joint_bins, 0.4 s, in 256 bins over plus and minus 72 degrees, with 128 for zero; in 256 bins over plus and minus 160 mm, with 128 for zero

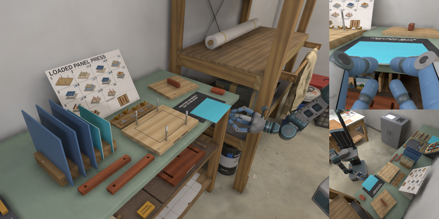R joints 61 -88 67 97 -49 -67 89, 623 254 4, 71 70 0, 50 -50 -70, 32, tips 0 -25 157, 25 0 158, 0 25 158, -25 0 158. Torso joints 543. Base. Camera -203 893 666, 80 -26 -54, -29 -96 2

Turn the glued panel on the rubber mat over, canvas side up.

117 137 127 127 134 127 134 50 128 128 128 128 128 128 128 128 128 128 128 128 128 128 128 128
